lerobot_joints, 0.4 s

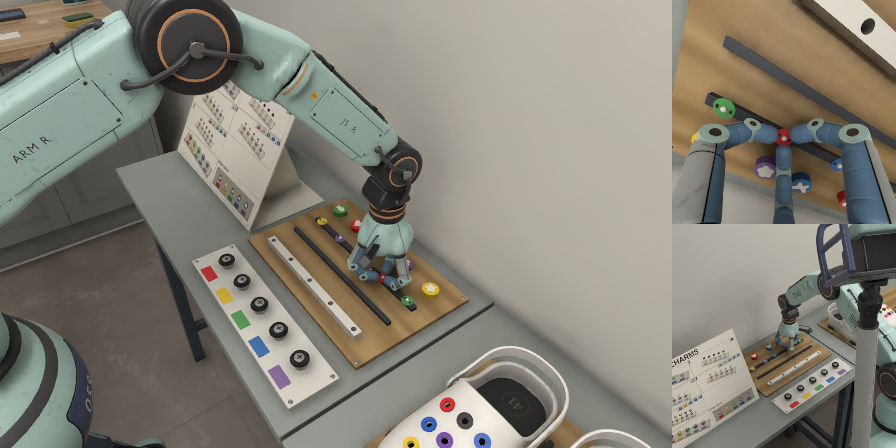R joints -1 52 78 0 43 -98, 580 10 7, 0 0 -100, -16 99 0, 16, tips 0 -16 133, 14 8 133, -14 7 133. Torso joints 287. Base. Camera 240 -521 640, 33 71 -63, 90 -43 -2
{"j1.pos": -1.0, "j2.pos": 51.6, "j3.pos": 78.4, "j4.pos": -0.4, "j5.pos": 42.9, "j6.pos": -97.9, "grip.pos": 11, "thumb_x.pos": 0.0, "thumb_y.pos": -16.0, "thumb_z.pos": 132.7, "index_x.pos": 13.8, "index_y.pos": 8.1, "index_z.pos": 133.0, "middle_x.pos": -13.5, "middle_y.pos": 7.5, "middle_z.pos": 133.3, "t1.pos": 287.3, "forward.pos": 0.0, "left.pos": 0.0, "turn_left.pos": 0.0}

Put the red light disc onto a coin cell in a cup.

{"j1.pos": -1.0, "j2.pos": 51.3, "j3.pos": 78.4, "j4.pos": -0.3, "j5.pos": 43.2, "j6.pos": -98.0, "grip.pos": 1, "thumb_x.pos": 0.0, "thumb_y.pos": -14.0, "thumb_z.pos": 130.7, "index_x.pos": 10.2, "index_y.pos": 5.8, "index_z.pos": 130.1, "middle_x.pos": -9.8, "middle_y.pos": 5.4, "middle_z.pos": 130.2, "t1.pos": 287.2, "forward.pos": 0.0, "left.pos": 0.0, "turn_left.pos": 0.0}
